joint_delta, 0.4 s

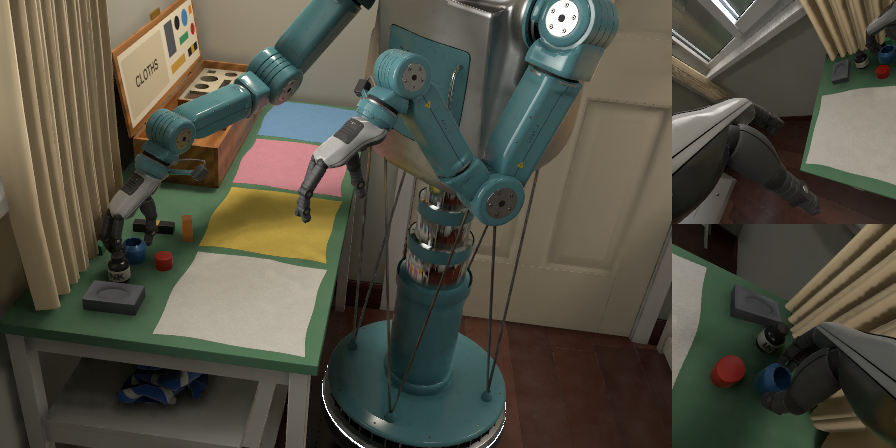R joints 41 14 -28 60 20 -50 10, 621 -214 753, 0 0 -100, 99 13 0, 41, tips 15 17 125, 21 73 125, 4 73 126. L joints 21 -3 -23 131 -12 -110 16, 431 116 949, 0 0 -100, -100 0 0, 96, tips 15 12 123, 21 -106 124, 4 -106 125. Torso joints 318. Base. Camera 1072 846 1493, -57 -64 -52, -77 63 7

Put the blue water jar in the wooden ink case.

R500500500500500500500483t501520496i500489498m500494497 B500500500
